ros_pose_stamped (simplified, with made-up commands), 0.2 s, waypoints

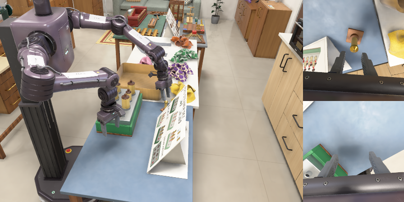R 374 -295 164, 0 0 -100, -63 -78 0, 70. L 663 68 105, 20 -16 -97, 63 78 0, 36. Base. Camera 537 -1143 937, 2 81 -58, 100 -1 3
right_pose: {position: {x: 0.3739, y: -0.2952, z: 0.1643}, orientation: {x: 0.943, y: -0.332, z: 0.000, w: 0.000}}
right_gripper: {position: 0.0703}
left_pose: {position: {x: 0.6631, y: 0.0681, z: 0.1054}, orientation: {x: 0.331, y: 0.935, z: -0.044, w: 0.122}}
left_gripper: {position: 0.0362}
base: {forward: 0.0000, left: 0.0000, turn_left: 0.000}

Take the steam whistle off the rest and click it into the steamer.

right_pose: {position: {x: 0.3739, y: -0.2952, z: 0.1643}, orientation: {x: 0.943, y: -0.332, z: 0.001, w: 0.001}}
left_pose: {position: {x: 0.6618, y: 0.0695, z: 0.0914}, orientation: {x: 0.331, y: 0.935, z: -0.044, w: 0.122}}
